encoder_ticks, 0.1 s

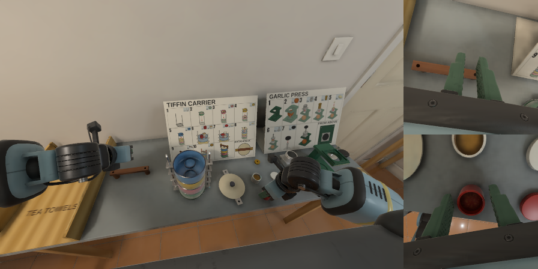R joints 36 61 -34 132 -129 86 30, 361 -296 31, 17 6 -98, 38 -93 0, 49. L joints 114 56 -104 129 -142 72 85, 517 228 172, 68 0 -73, -1 -100 -1, 17. Torso joints 436. Base. Head -7 45. Camera 178 -10 570, 70 -9 -71, -13 -99 0
2456,2746,1658,3545,581,3026,2386,49,3347,2680,862,3520,435,2864,3020,17,436,0,0,2048,1965,2559

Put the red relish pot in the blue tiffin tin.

2456,2746,1659,3546,581,3026,2386,9,3347,2680,862,3519,435,2864,3020,17,436,0,0,2048,1965,2559
